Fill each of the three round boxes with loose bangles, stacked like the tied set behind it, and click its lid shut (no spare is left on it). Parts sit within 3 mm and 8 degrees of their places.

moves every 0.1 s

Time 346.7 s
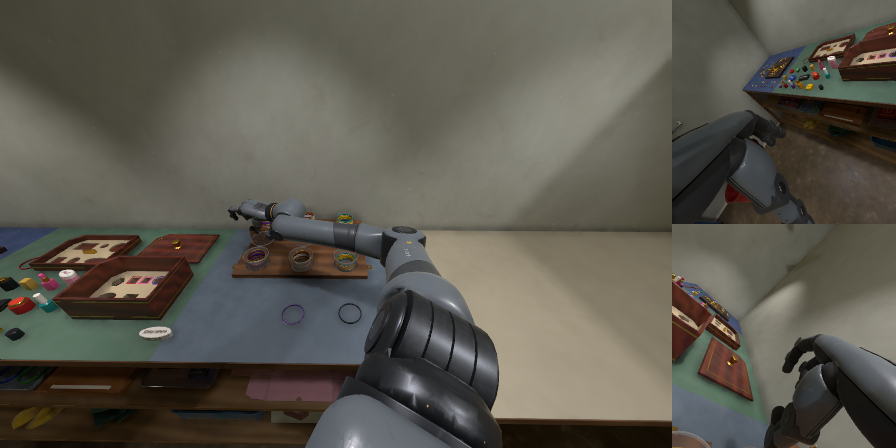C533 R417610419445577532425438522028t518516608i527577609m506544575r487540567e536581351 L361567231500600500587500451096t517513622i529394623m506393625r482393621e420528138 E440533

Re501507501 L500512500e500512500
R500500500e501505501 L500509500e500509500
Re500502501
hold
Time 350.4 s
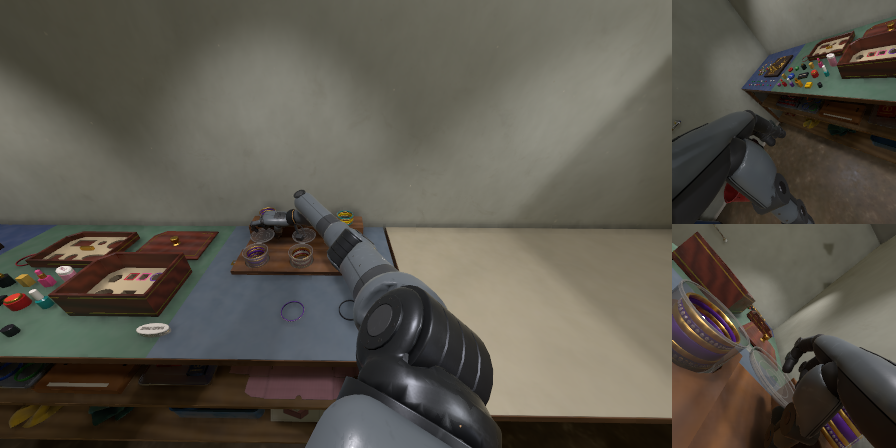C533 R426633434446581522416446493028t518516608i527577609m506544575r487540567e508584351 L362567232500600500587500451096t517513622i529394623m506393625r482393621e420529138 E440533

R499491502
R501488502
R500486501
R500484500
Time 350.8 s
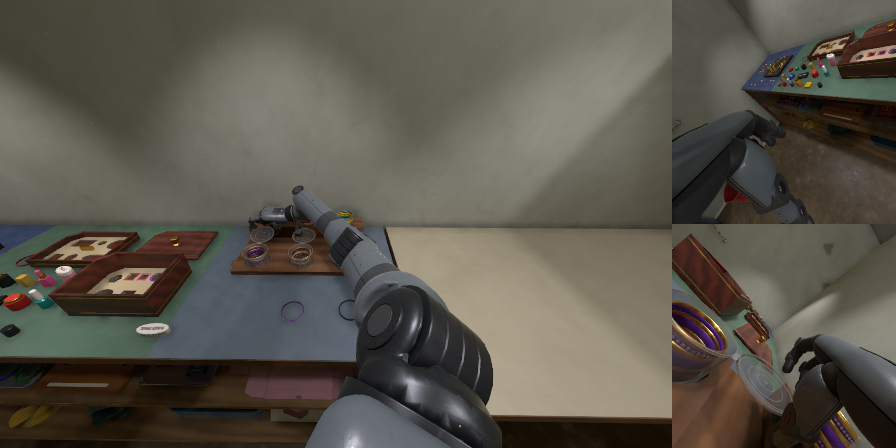C533 R425628435446581522416446493028t518516608i527577609m506544575r487540567e509583351 L361567232500600500587500451096t517513622i529394623m506393625r482393621e420529138 E440533

R501482499e516498503
R500480495e521498503
R500479491
R500479487
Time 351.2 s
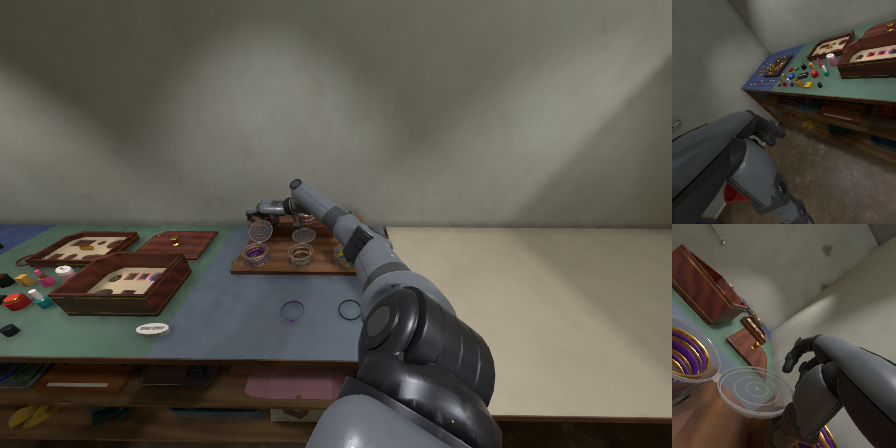C533 R426619433446581523416446494028t518516608i527577609m506544575r487540567e518583352 L361567232500600500587500451096t517513622i529394623m506393625r482393621e420529138 E440533

R500481483
R500483480
R500485477
R500489474499500498500
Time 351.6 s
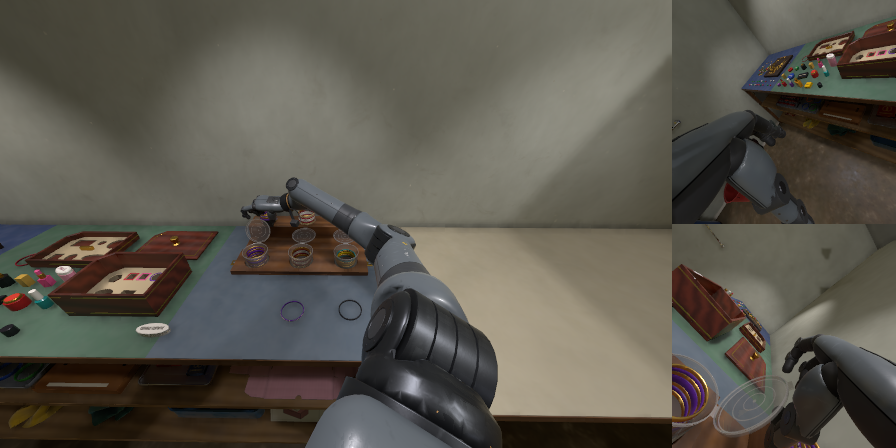C533 R426612425446581523416446494028t518516608i527577609m506544575r487540567e531582352 L361567232500600500587500451096t517513622i529394623m506393625r482393621e420529138 E440533

R500494473499501496500
R499500473497502493500t500503500i500497500m500500499r500500499e521476501
R498506474496503490500t500502500i500498500m500499500r500500499
R499510476494504488500m500499500
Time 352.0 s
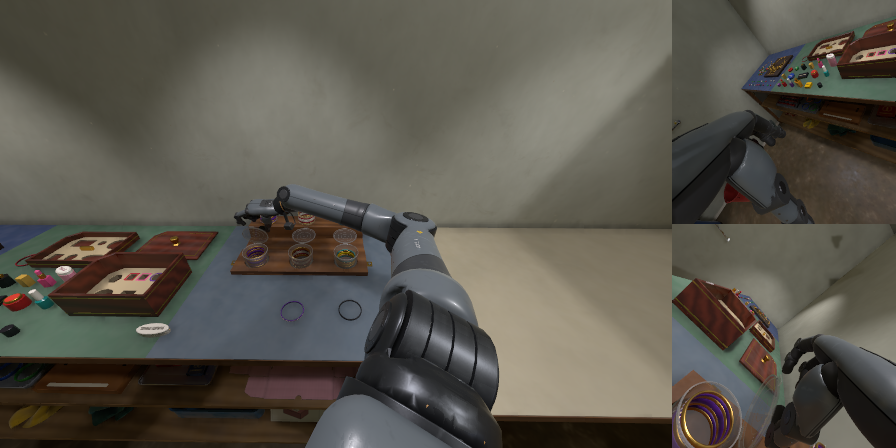C533 R426611413455587522411454498025t518517608i527575609m506544574r487540566e539572353 L361567232500600500587500451096t517513622i529394623m506393625r482393621e420529138 E440533

R499514477493505486500t500504499i500497499m500500498r500500499
R500516481493505485500t500504500i500496500m500501500r500500501
R500517484493504485500t500501500i500498500r500500501
R500518487493504485500t500500501i500499501
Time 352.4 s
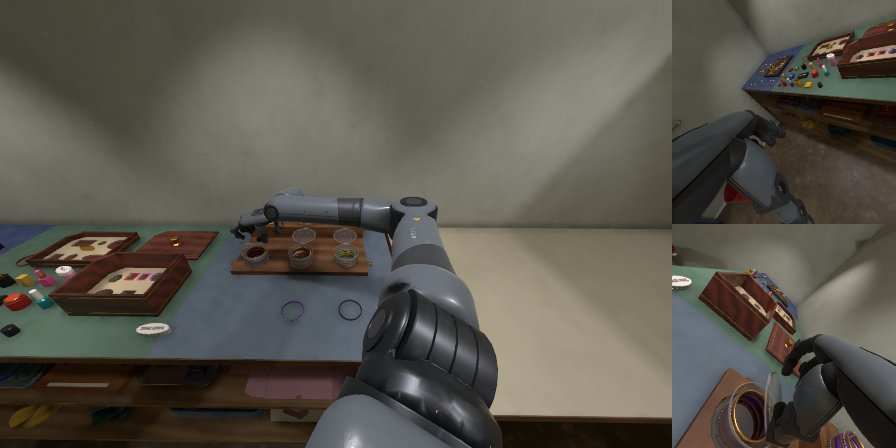C533 R427618404477596515403475508021t518521607i526572609m506544574r487540567e538565354 L361567232500600500587500451096t517513622i529394623m506393625r482393621e420529138 E440533

R500518489494504485500t500503500i500495500m500500501
R501517492494504485500
R501516493493503486500t500504500
R500513494496502491500t499500500i500499500
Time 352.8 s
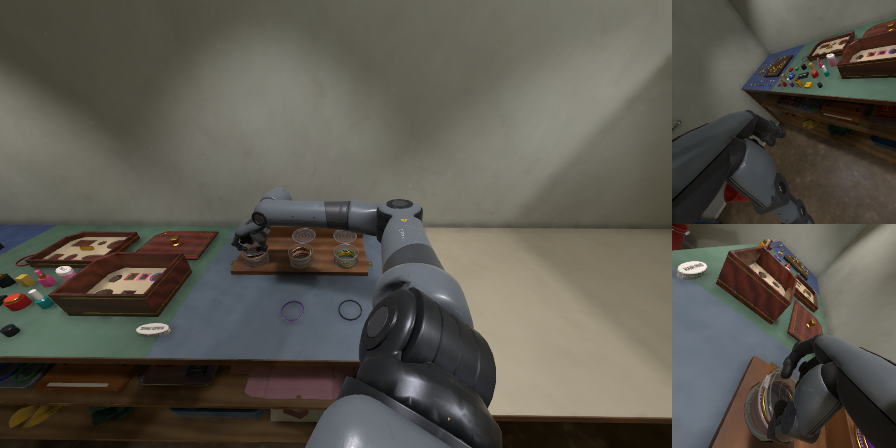C533 R428626400499600506401499515016t518523607i526567609m506544575r487540567e531568355 L361567232500600500587500451096t517513622i529394623m506393625r482393621e420529138 E440533

R500511495t500502499i500497499m500500498r500500498
R500509497t500502500i500500501m500499500r500499500
R501508499t500501500i500499500r500500499
R501508500t500503500i500497500m500500498r500501498
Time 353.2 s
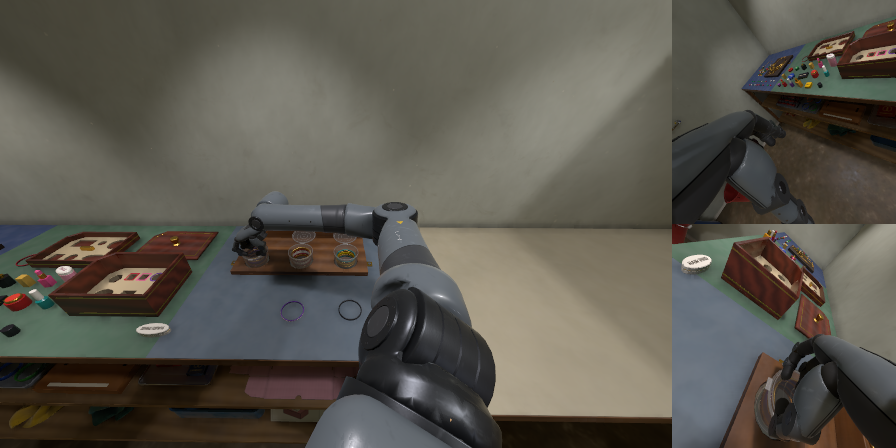C533 R427629399502600506401501516013t517525607i526565608m506543575r487540566e530569355 L361567232500600500587500451096t517513622i529394623m506393625r482393621e420529139 E440533

R501509500m500500497r500500497
R500510501i500499500m500500497r500500497
R501510501m500500497r500500497
Rt500500501i500502501m500500497
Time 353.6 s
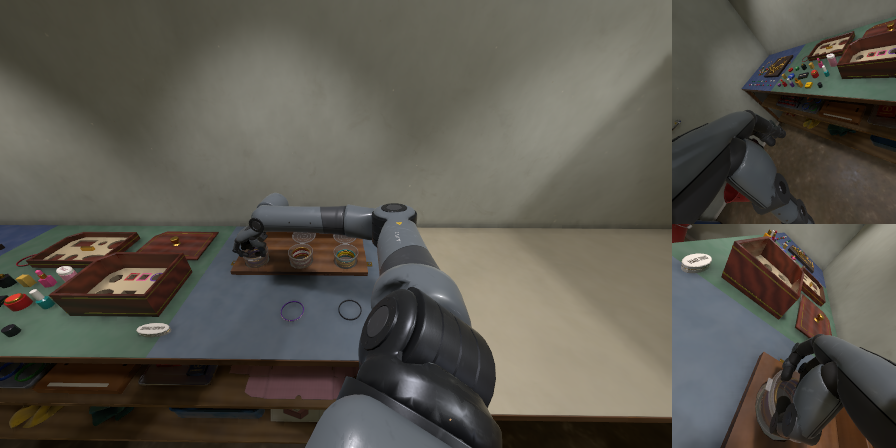C533 R427630399501600506401501516009t517528606i526563607m506543571r487540562e530570356 L361567232500600500587500451096t517513622i529394623m506393625r482393621e420529139 E440533

Rt500499501r500501499
Rt500498501i500502501
Ri500502502m500500501r500500502
Ri500503502m500500502
R502503501500500501500t500496502i501505502m500500503r500499502
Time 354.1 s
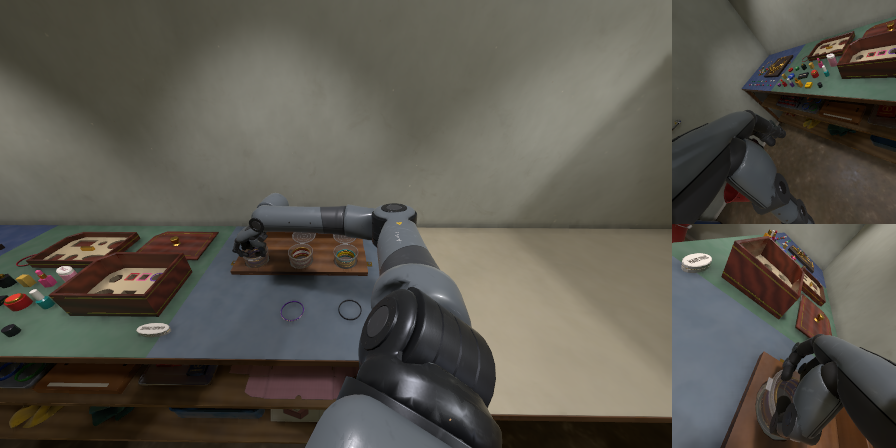C533 R427630399501600506401500516009t517528606i526564607m506543571r487541563e530570355 L361567232500600500587500451096t517513622i529394623m506393625r482393621e420529139 E440533

R504497502501499503500t500492503i501510503m500500503r500500503
R508489505502498505500t500489502i501512502m500500504r500500503
R513482507503498507500t500490501i501509501r500500503
R521479512504498509500
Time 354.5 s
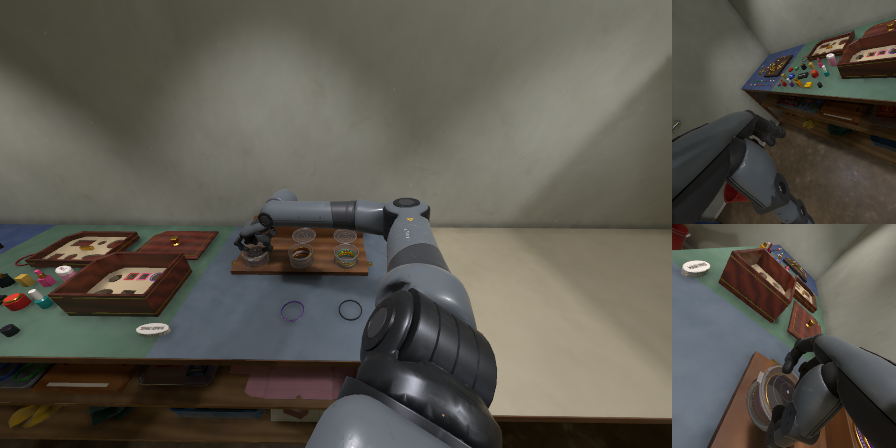C533 R432625401493599509401492513027t517516608i527576609m506543575r487540566e536566354 L361567232500600500587500451096t517513622i529394623m506393625r482393621e420529138 E440533

R528482517504498510500t500498500
R534487522504497511500
R537491525504496512500e524483491 Le500500500
R539494526505496512500e522492490
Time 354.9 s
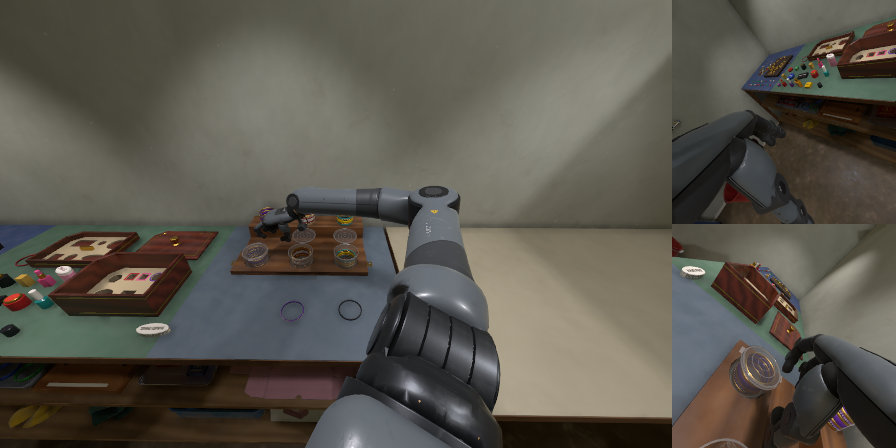C533 R446619412475596515404474507028t517515608i527577609m506543575r487540567e547558351 L361567232500600500587500451096t517513622i529394623m506393625r482393621e420529138 E440533

R540495527506497513500e522509491
R541498527505497513500e519524491
R541499527505496513500
R538500525505496512500
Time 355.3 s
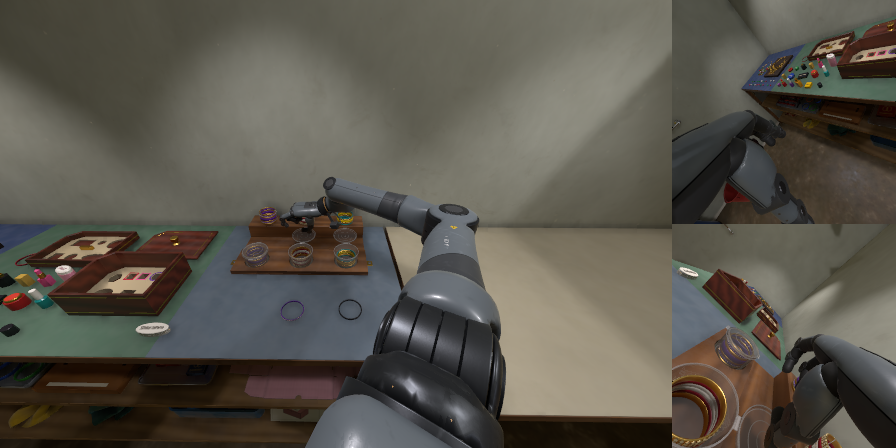C533 R463618424456588520410455500028t517515608i527577609m506543575r487540567e555566347 L361566232500600500587500451096t517513622i529394623m506393625r482393621e420529138 E440533

R535502523505497510500
R527501518504498508500
R518500513503499506500
R510501507
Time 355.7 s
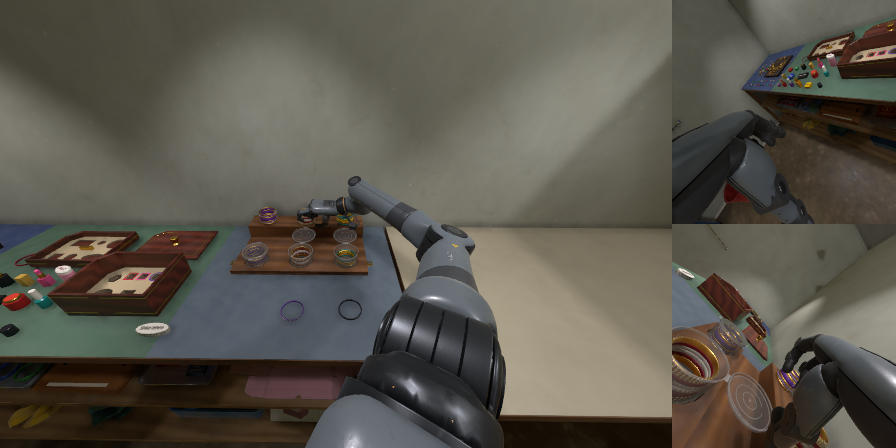C533 R474618431446581523416446496028t517515608i527577609m506543575r487540567e555577345 L361566232500600500587500451096t517513622i529394623m506393625r482393621e420529138 E440533

hold
hold
hold
hold
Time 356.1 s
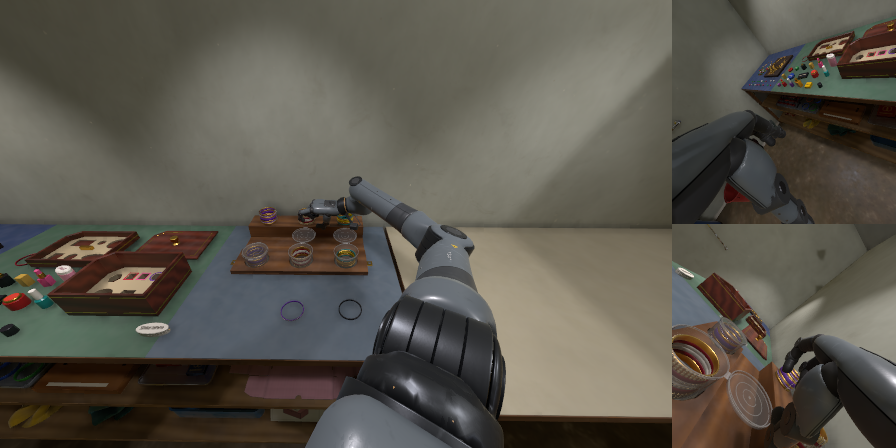C533 R474618431446581523416446496028t517515608i527577609m506543575r487540567e555577345 L361566232500600500587500451096t517513622i529394623m506393625r482393621e420529138 E440533

R500495499500499500500e500495501
R499491499501499501500e501493501
R499493499e501496501
hold
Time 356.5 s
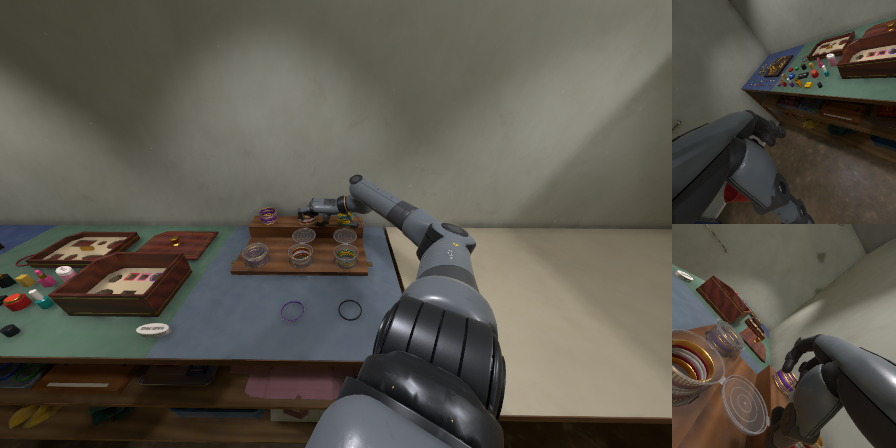C533 R473616431445580523417445494028t517515608i527577609m506543575r487540567e556576346 L361567232500600500587500451096t517513622i529394623m506393625r482393621e420529138 E440533

hold
hold
R501507503
R501514506
R501520508
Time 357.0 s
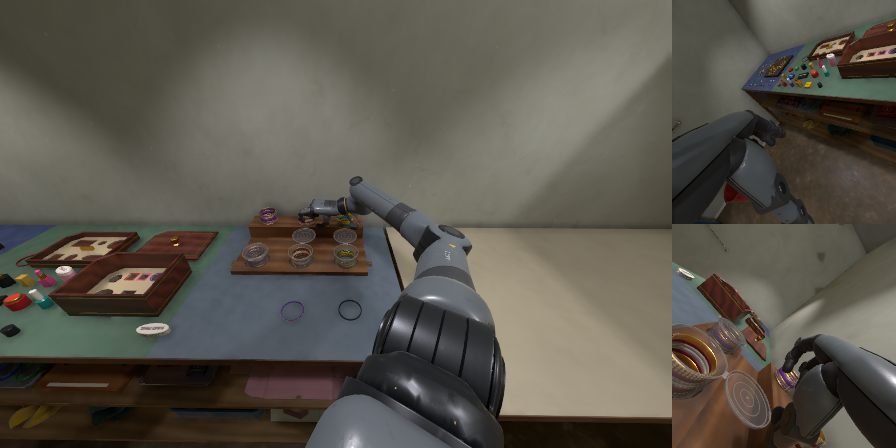C533 R474619432446581523417445494028t517515608i527577609m506543575r487540567e553578346 L361567232500600500587500451096t517513622i529394623m506393625r482393621e420529139 E440533

R501523508
R501527505
R499526503
R496518502
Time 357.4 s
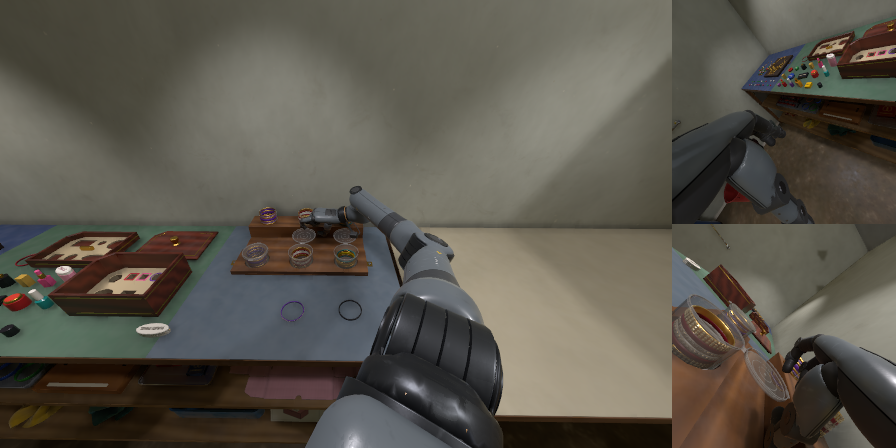C533 R474630434445580523417445494028t517515608i527577609m506543575r487540567e547584347 L361567231500600500587500451096t517513622i529394623m506393625r482393621e420529138 E440533

R492510501
R487503500
R485500500500500500500
R487499499
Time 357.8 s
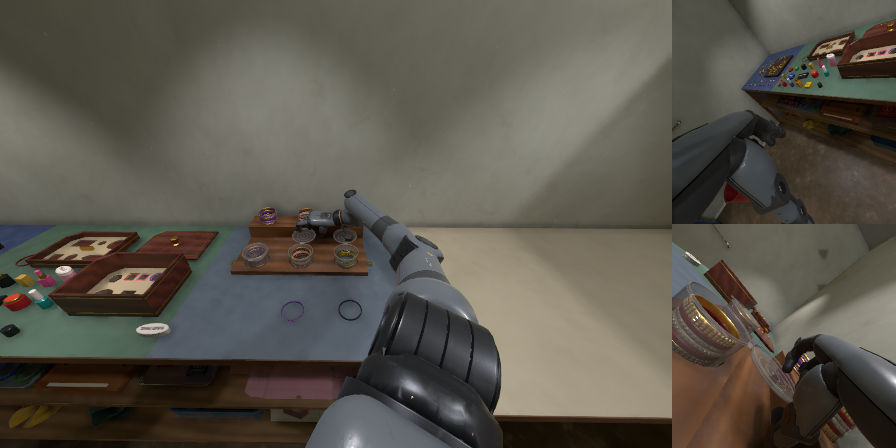C533 R469633434445581523417445494028t517515608i527577609m506543575r487540567e543586348 L361567232500600500587500451096t517513622i529394623m506393625r482393621e420529138 E440533

R491497500
R495494501
R499491502
R500488501e504492502
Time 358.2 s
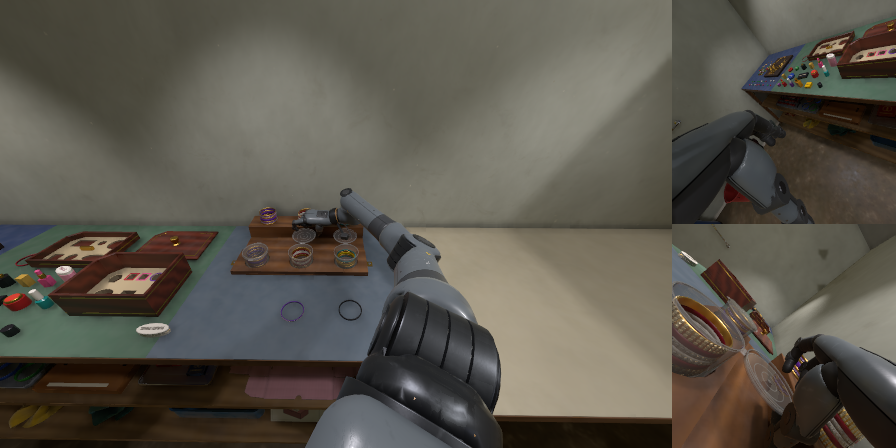C533 R466631435445581523417445494028t517515608i527577609m506543575r487540567e542585348 L361567232500600500587500451096t517513622i529394623m506393625r482393621e420529138 E440533

R500486500
R500484500
R500482498
R500480495
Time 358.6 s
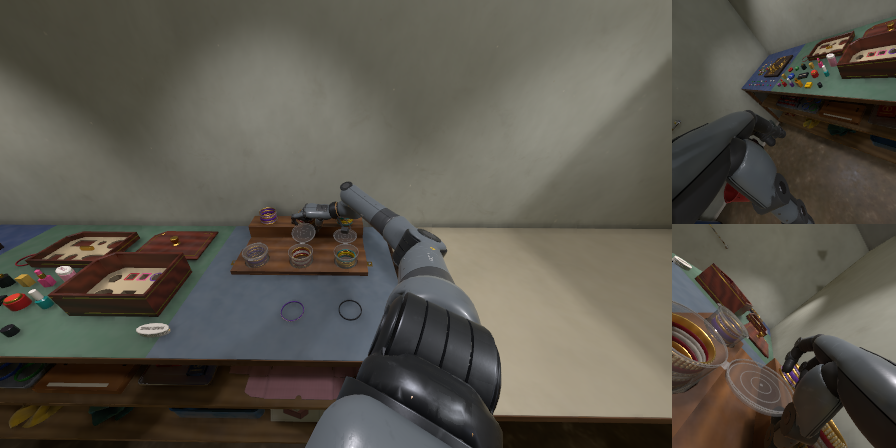C533 R466624435445581523417445494028t517515608i527577609m506543575r487540567e545582348 L361567232500600500587500451096t517513622i529394623m506393625r482393621e420529138 E440533

R501480492
R500479488
R500480483
R499483479
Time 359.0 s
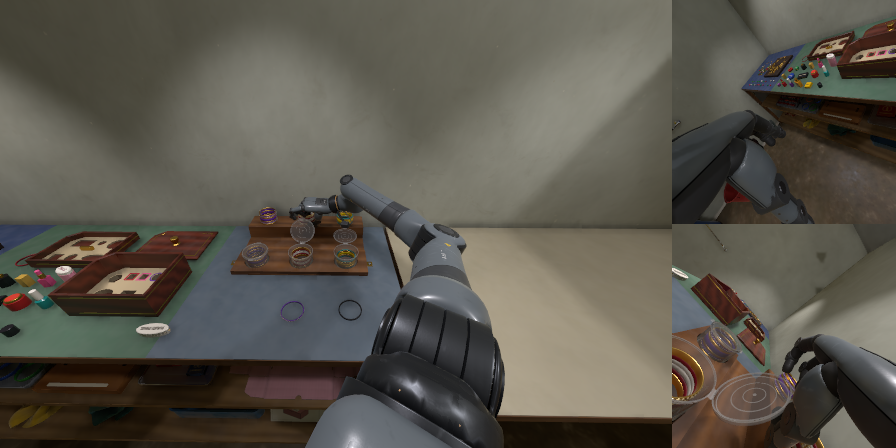C533 R466615430446581523417445494028t517515608i527577609m506543575r487540567e553577346 L361567232500600500587500451096t517513622i529394623m506393625r482393621e420529138 E440533

R500486477i500499500
R500490475499500498500e522491489
R499493474498501496500t500501500e520484491
R499499474497502493500t500503499i500497499m500500499r500500499
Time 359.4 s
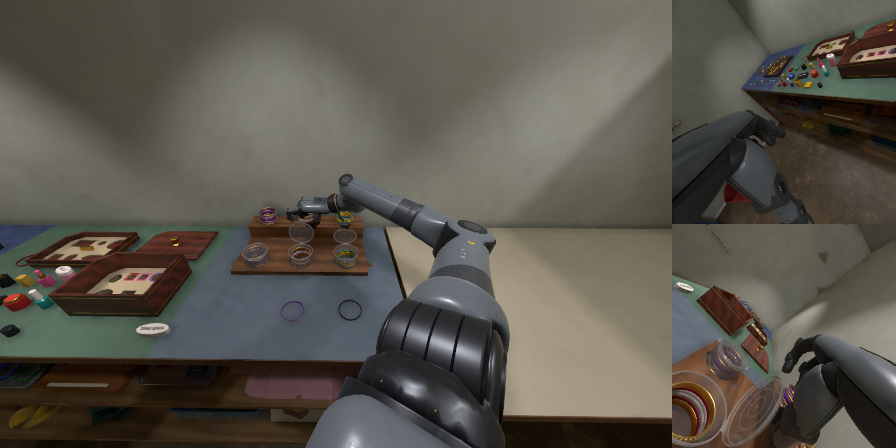C533 R466610419448582523415448496028t517516608i527576609m506543575r487540567e563571342 L361567231500600500587500451096t517513622i529394623m506393625r482393621e420529138 E440533

R498505474495503490500i500498500m500501500r500499500
R498510475494504488500i500498500r500499500
R499514477494504486500t500504499i500497499m500500498r500500498
R499517480493504485500t500503500i500497500m500499500r500501500
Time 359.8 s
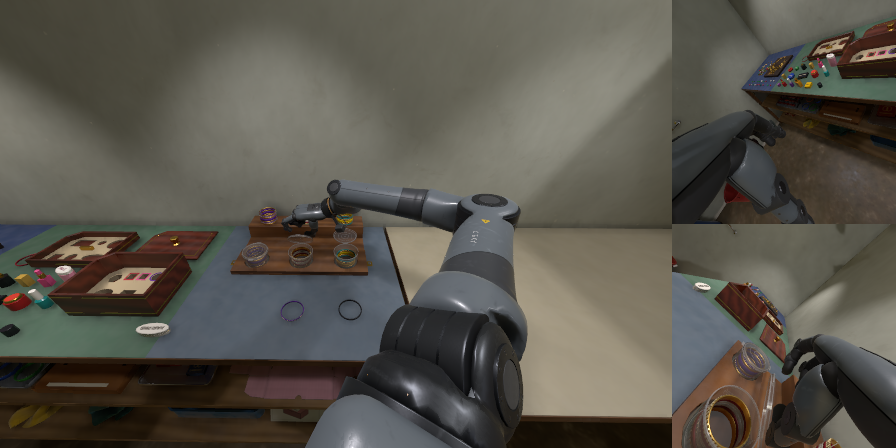C533 R467614409465592519407463504024t517519607i526574609m506544574r487540566e566555341 L361567232500600500587500451096t517513622i529394623m506393625r482393621e420529139 E440533

R498519483493504485500t500501500r500501500
R499519486493504485500t500500501m500500501r500500501
R500519488493504485500t500503501i500495500
R500518491493504485500t500504500
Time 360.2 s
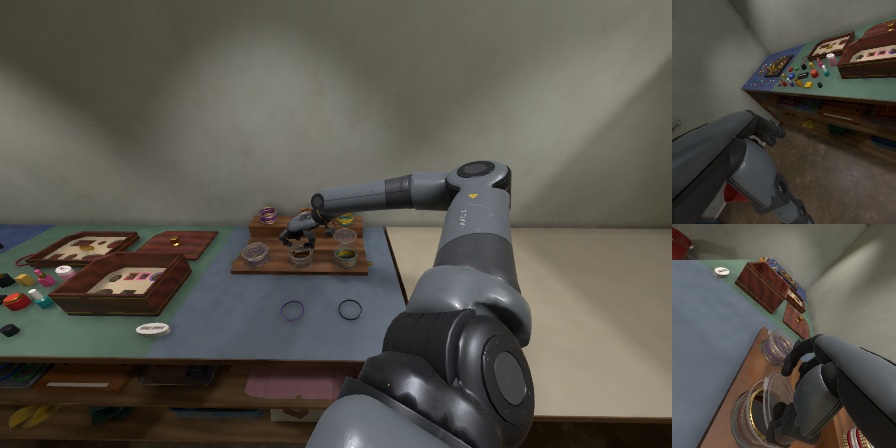C533 R467622402487599511402486513020t517521608i526570609m506543575r487540566e559542343 L361567232500600500587500451096t517513622i529394623m506393625r482393621e420529138 E440533

R501517493494503485500t500504500
R501513495496502491500t500501500
R501510496499501497500t500502499i500497499m500500498r500500498
R501508498t500501500i500501500m500500501r500500501e493495501
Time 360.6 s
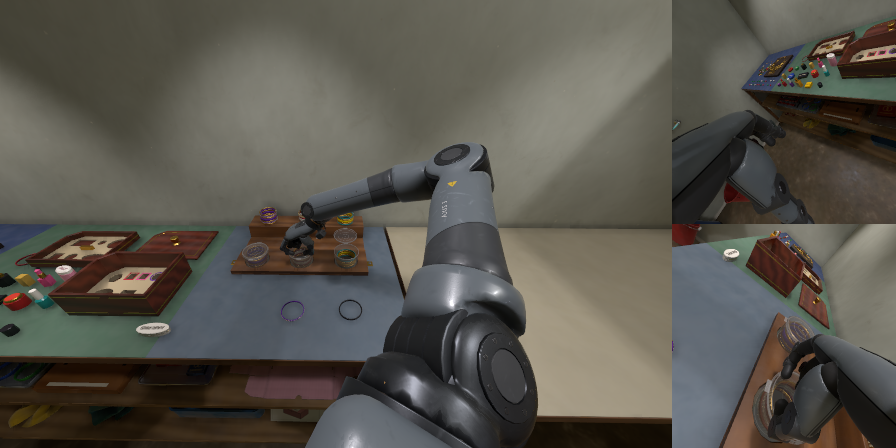C533 R468628399502600505401501517014t517524607i526566608m506544574r487540566e551537345 L361567232500600500587500451096t517513622i529394623m506393625r482393621e420529138 E440533

R501508499t500501500i500499500m500501500r500500501e490493501
R501509499t500503500i500497500m500500498r500500498e490493501
R501510500e491495501
R502512500m500500497r500500497
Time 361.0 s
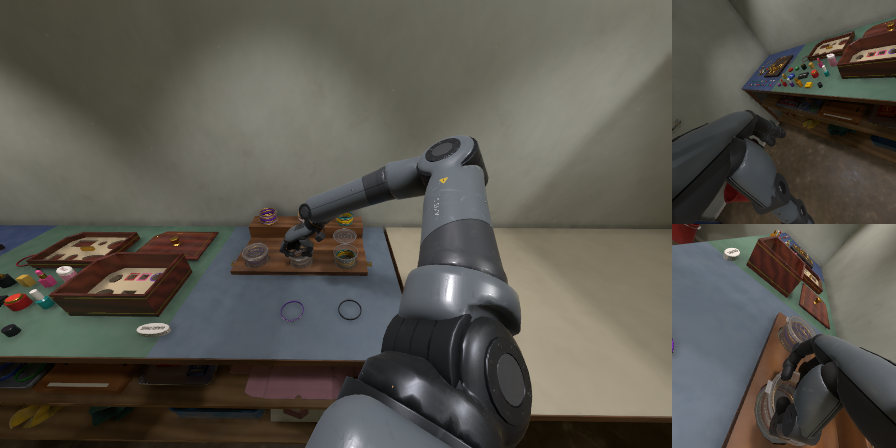C533 R467629400501600505401500516010t517527606i525563607m506544572r487540564e547534346 L361567232500600500587500451096t517513622i529394623m506393625r482393621e420529139 E440533

R503513500i500501501m500500497r500500497
Rt500500501m500500497r500500497
Rt500499502i500503502m500500497r500501498
Rt500498502m500500499
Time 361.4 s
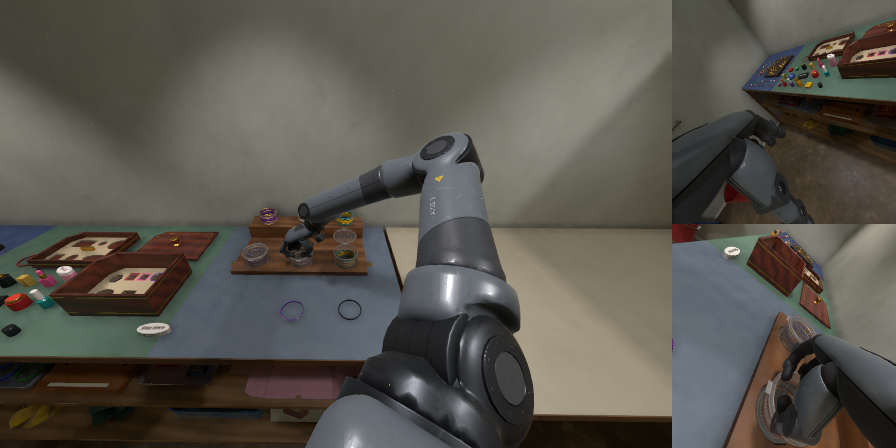C533 R467630400501600505401500517008t517529605i525563606m506544568r487541561e545534347 L361567232500600501587500451096t517513622i529394623m506393625r482393621e420529139 E440533

Rm500500501r500500501
R504509500t500497502i500503502m500500502
R505504501500499501500t500495503i501506503m500500503r500500502
R506497501501499503500t500493502i501510503m500500504r500500504
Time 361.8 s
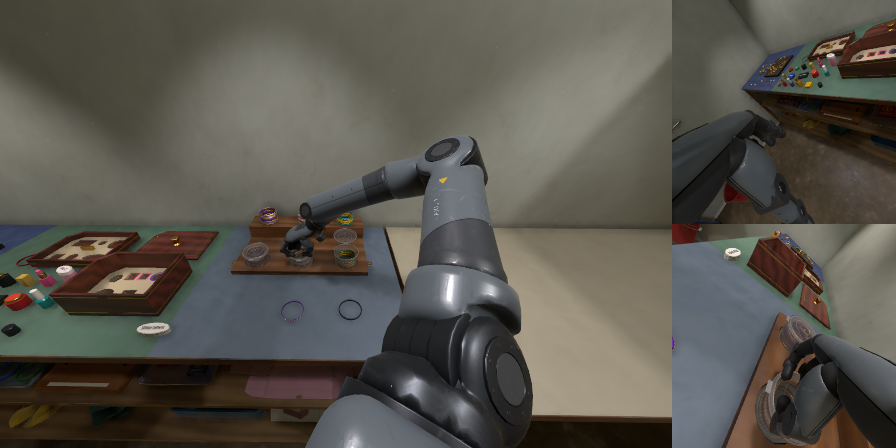C533 R468629400500600505401499516011t518527606i526566607m506544571r487541563e548535346 L361567232500600500587500451096t517513622i529394623m506393625r482393621e420529139 E440533

R509489503502499505500t500490502i501513503m500500504r500500504
R513483507503498507500t500490502i501510501m500500503
R521480513504497509500t500493501
R528482517505497510500i500502500e532532484
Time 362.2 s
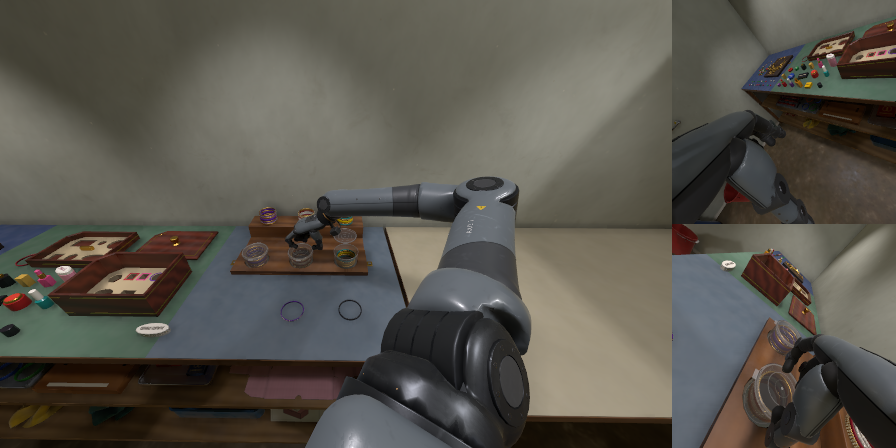C533 R475622404489599510402487512028t517516608i527578609m506544575r487541566e564550342 L361567232500600500587500451096t517513622i529394623m506393625r482393621e420529139 E440533

R534486522505497511500
R539490525505497512500
R541494527505497513500
R542497527506496513500e506538489
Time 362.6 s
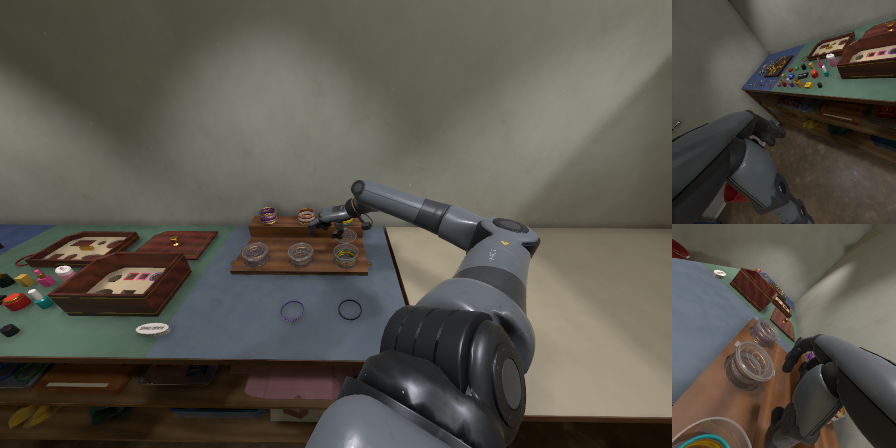C533 R491619415470594516405469506029t517515608i527578609m506544575r487541566e574567335 L361566232500600500587500451096t517513622i529394623m506393625r482393621e420529138 E440533

R542499527506496512500
R541500527506497512500
R538501524505497512500
R534501522504497510500
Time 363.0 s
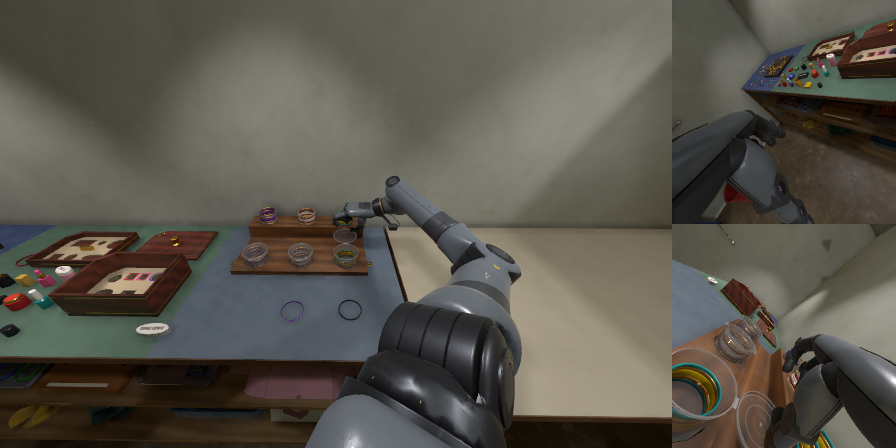C533 R508619426452585521413451498029t517515608i527578609m506544575r487541566e571580334 L361567231500600500587500451096t517513622i529394623m506393625r482393621e420529138 E440533

R527502518504498508500
R520501513503499505500e487501510
R511501506501499502500e493497506
Re497498503
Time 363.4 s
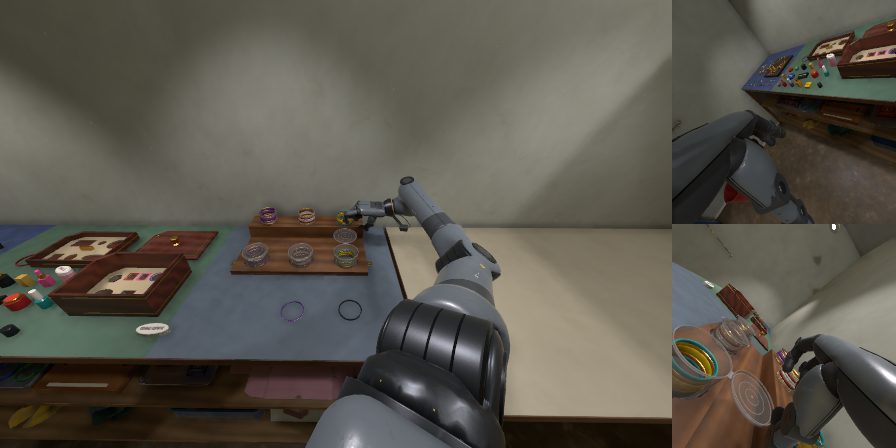C533 R514619430446581522416446495029t517515608i527578609m506544575r487541566e565582338 L361567231500600500587500451096t517513622i529394623m506393625r482393621e420529138 E440533

hold
hold
R499495500501501500500
R497491500501501501500
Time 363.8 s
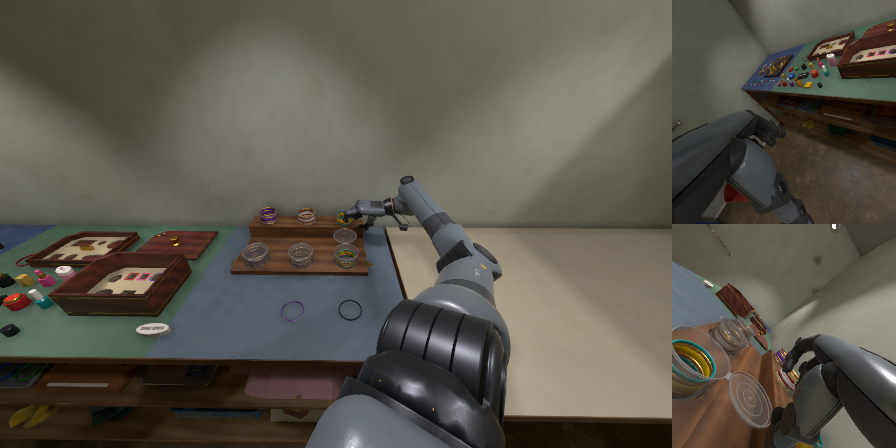C533 R514618430446581523416446495029t517515608i527578609m506544575r487541566e565582337 L361567231500600500587500451096t517513622i529394623m506393625r482393621e420529138 E440533

R498493499
R499497499
hold
hold
R500506505500498500500
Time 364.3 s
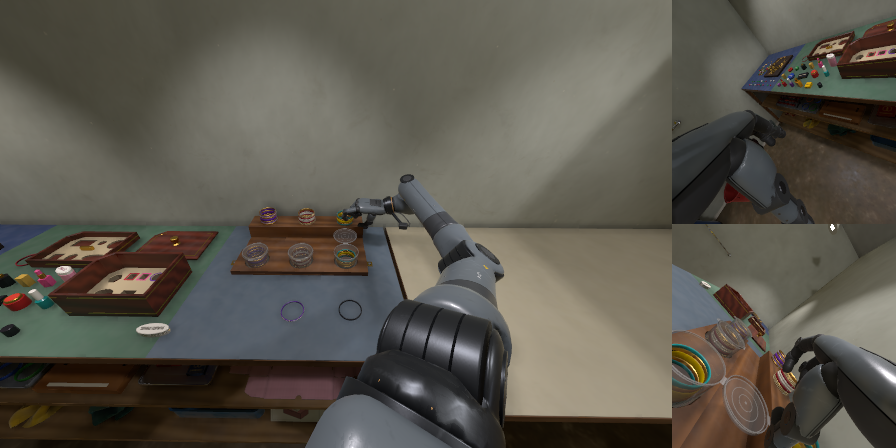C533 R513617430446581524417445495029t517515608i527578609m506544575r487541566e566582337 L361567232500600500587500451096t517513622i529394623m506393625r482393621e420529138 E440533

R499513508500497500500
R499520510
R501524509
R501526506
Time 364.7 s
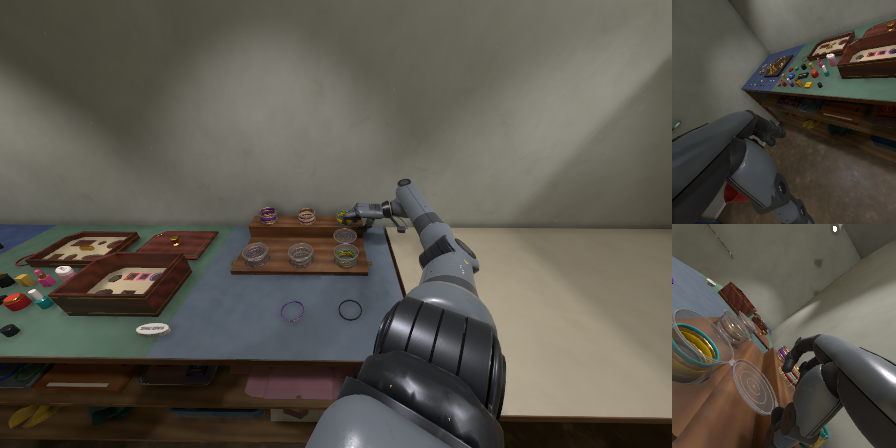C533 R513624434445580522417445493029t517515608i527578609m506544575r487541566e557583343 L361567231500600500587500451096t517513622i529394623m506393625r482393621e420529138 E440533

R500526503501500499500
R496519501
R492510500
R487503500500500500500
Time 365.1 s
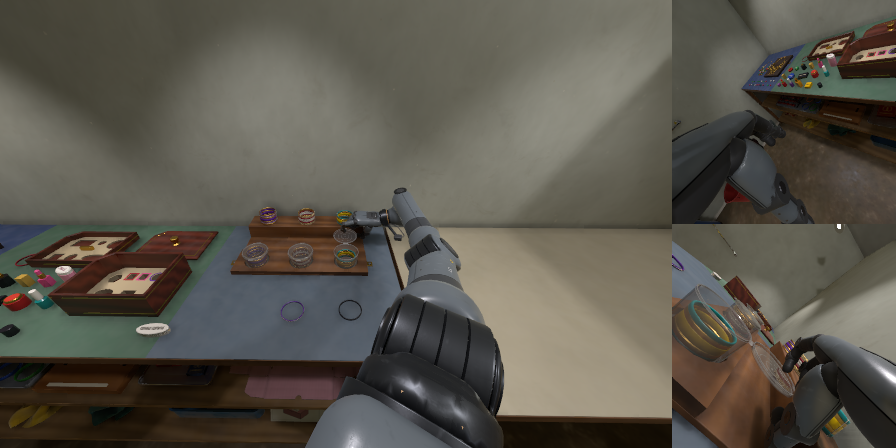C533 R511633434445581522416446492029t517515608i527578609m506544575r487541566e551585345 L361567231500600500587500451096t517513622i529394623m506393625r482393621e420529138 E440533

R484500500
R486499499
R491497500
R496494501
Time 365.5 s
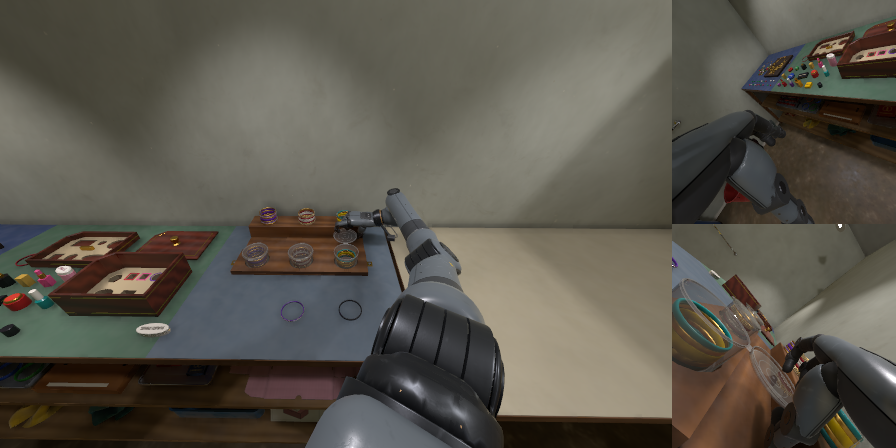C533 R506632434445581522416446492029t517515608i527578609m506544575r487541566e551587344 L361567232500600500587500451096t517513622i529394623m506393625r482393621e420529138 E440533

R498490502
R500488501e505493501
R500486500
R500484499
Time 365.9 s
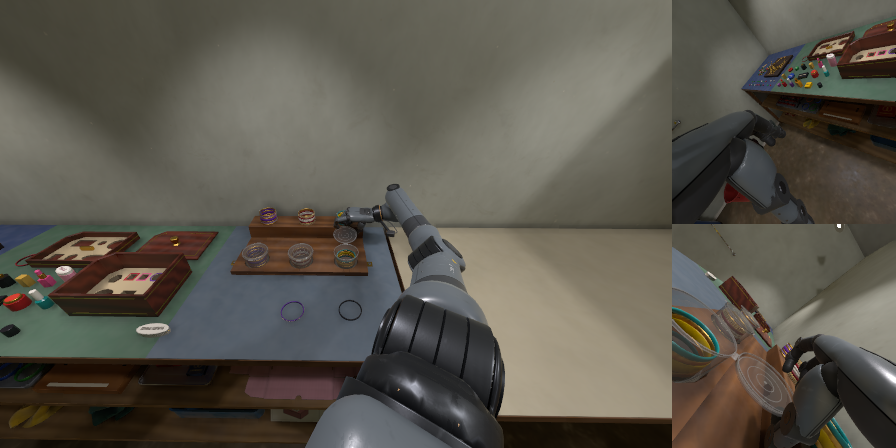C533 R505628435445581522416446492029t517515608i527578609m506544575r487541566e553585344 L361567232500600500587500451096t517513622i529394623m506393625r482393621e420529138 E440533

R500482498
R500480496
R500479492
R500480487
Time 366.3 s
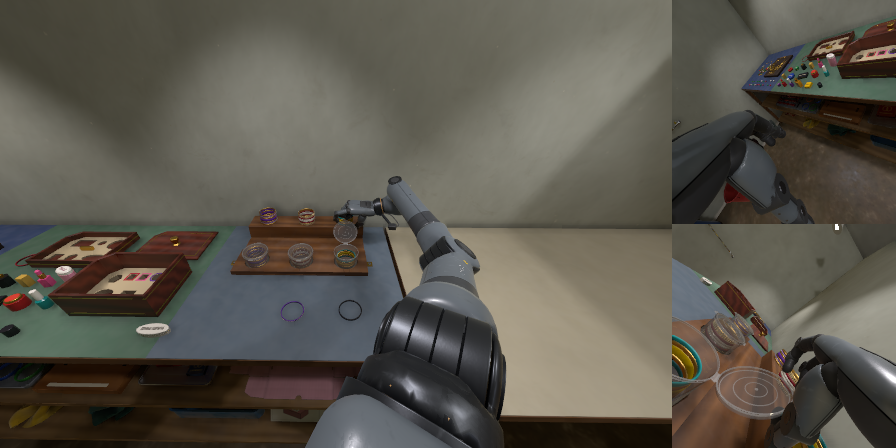C533 R505619433445581522416446492029t517515608i527578609m506544575r487541566e559583341 L361567231500600500587500451096t517513622i529394623m506393625r482393621e420529138 E440533

R500481483
R500483479e526495484
R500486477499499500500t500501500
R500490475499500499500t500503499i500498499m500500499
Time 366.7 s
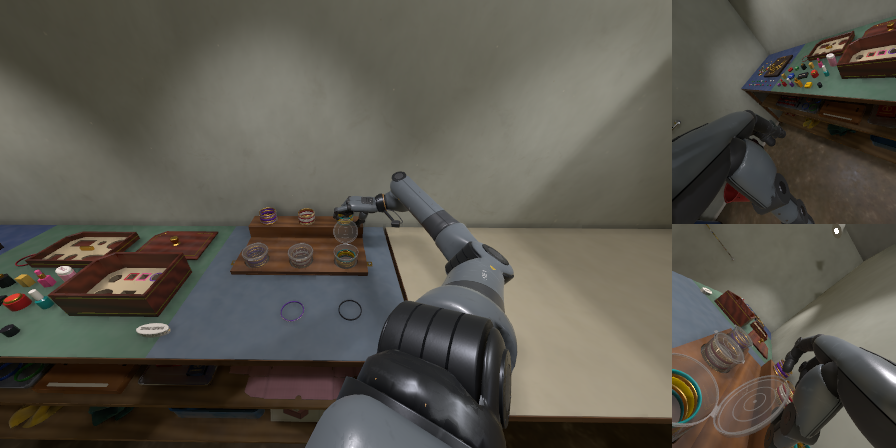C533 R506612425446581522416446492029t517515608i527578609m506544575r487541566e570581334 L361567232500600500587500451096t517513622i529394623m506393625r482393621e420529138 E440533

R500494474499501497500t500502500i500498500m500500501
R500500474497502493500t500502499m500500501
R499505474495503490500t500504499i500497499m500500498r500500498e521482483
R499510475494504488500t500500499i500499500m500500499r500500501
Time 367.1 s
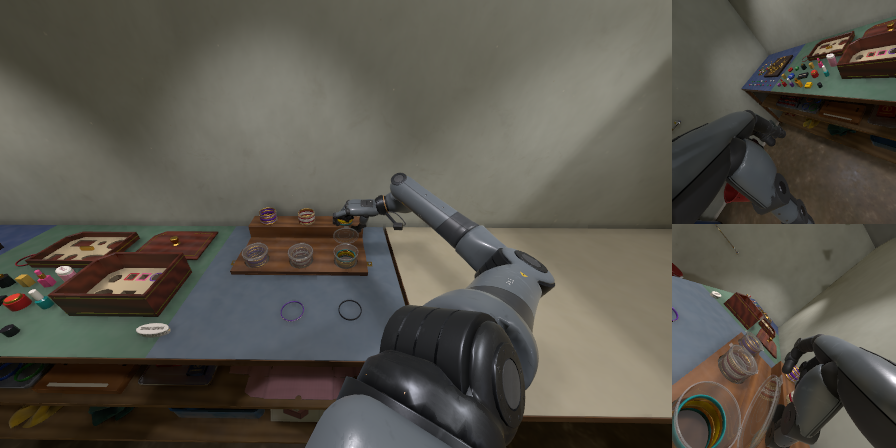C533 R506611414455587521411454497025t517518607i527575609m506544575r487541566e580577326 L361567232500600500587500451096t517513622i529394623m506393625r482393621e420529138 E440533

R499513477494505486500t500502500i500497499m500500499r500499500e514482488
R499516480494504485500t500500501i500498501m500500501r500500501e508487493
R499518483494504485500i500499500e504491497
R500519487494504485500t500503500i500497500m500500499r500500499e501492501
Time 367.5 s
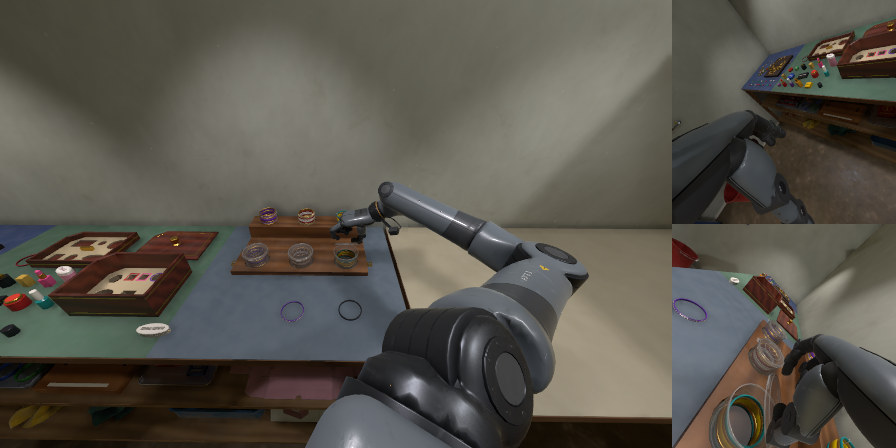C533 R507618404476596515403475507022t517519608i526573609m506544574r487540566e585571322 L361567232500600500587500451096t517513622i529394623m506393625r482393621e420529139 E440533

R501519489493504485500t500504500i500495500m500500501r500500501e499491504
R501518491493504484500t500504500m500500501r500500501e496494507
R501516493494503485500t500503500i500497500r500500501e494496509
R500513495497502491500t500502500e496502505
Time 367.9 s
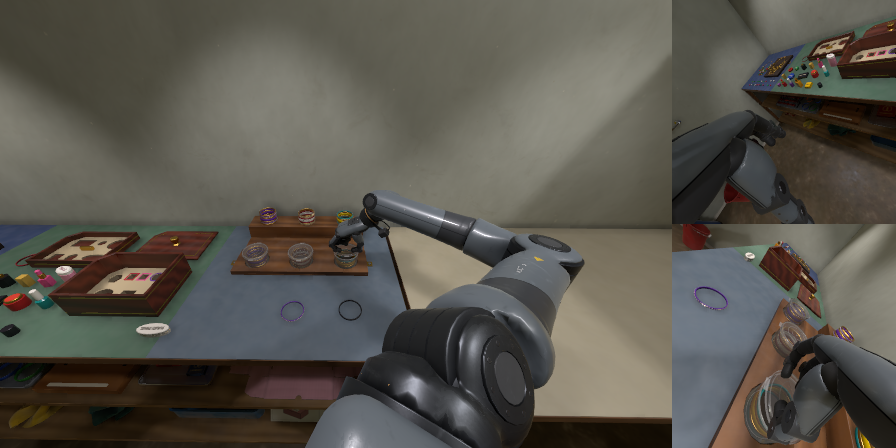C533 R508626400499600506401498514016t517524608i526568609m506544575r487540567e583568325 L361567232500600500587500451096t517513622i529394623m506393625r482393621e420529138 E440533

R500511496t500498500e500508498
R501508498500500500500t500500499i500497499m500500499r500500499e500511497
R501508499t500503499i499495499m500500497r500500497e498510500
R501508500e499508499
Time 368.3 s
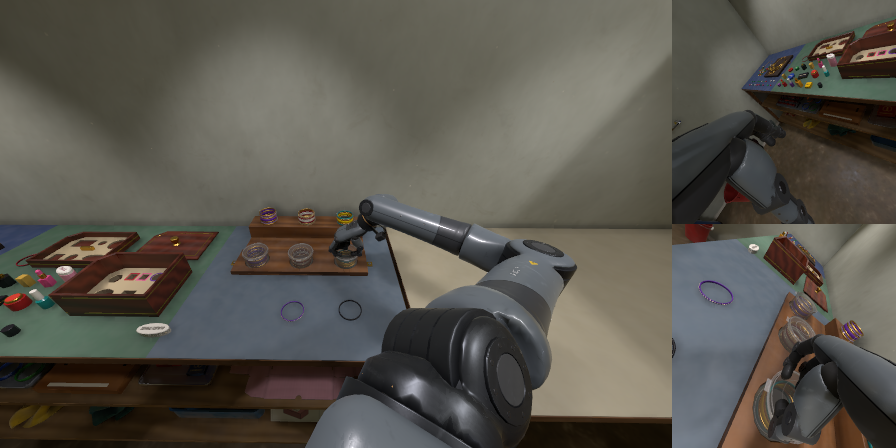C533 R508629399502600506401501514013t517525607i526565607m506544574r487540566e582572325 L361567232500600500587500451096t517513622i529394623m506393625r482393621e420529139 E440533

R501509500t501504500m500500497r500500497e500504499
R501510500m500500497r500500497
R501511500t500501501i500501501m500500497r500500497
Ri500502502m500500497r500500497
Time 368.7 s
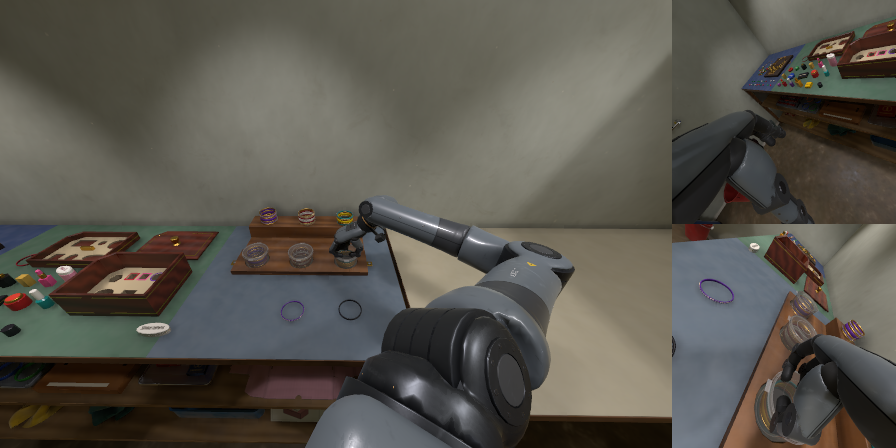C533 R508630400502600506401501515008t518528606i525562606m506544570r487540562e582572325 L361567232500600500587500451096t517513622i529394623m506393625r482393621e420529139 E440533

Rt500499501i500503502m500500497r500501498
Rt500498502m500500499r500501500
Ri500504502m500500501r500500502
R502508500t500498502m500500502
R502503500t499494507i500507507m500500503r500500502
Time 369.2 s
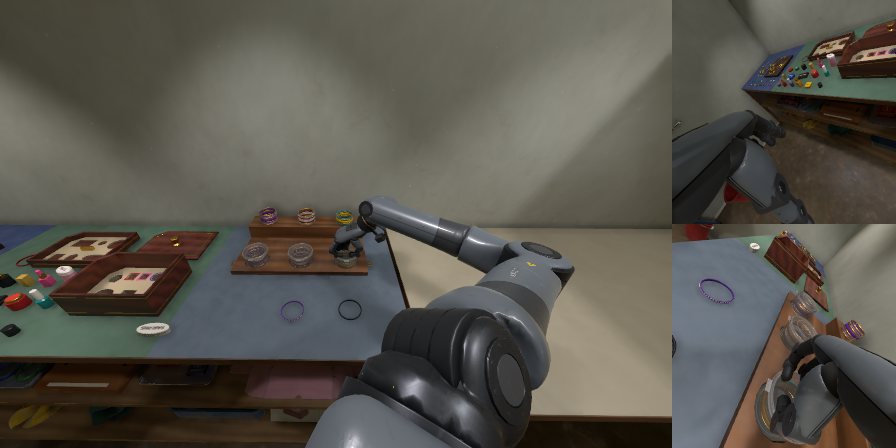C533 R508630399502600506401501514008t518529606i525563606m506544569r487541562e582572325 L361567232500600500587500451096t517513622i529394623m506393625r482393621e420529139 E440533

R501496499t499485515i501518516m500500504r500500503
R501487496t500478516i502526517m500500505r500499504
R501482492t500476512m500500504r500499504e504504493
R501478486t500481505i501517505e506507489
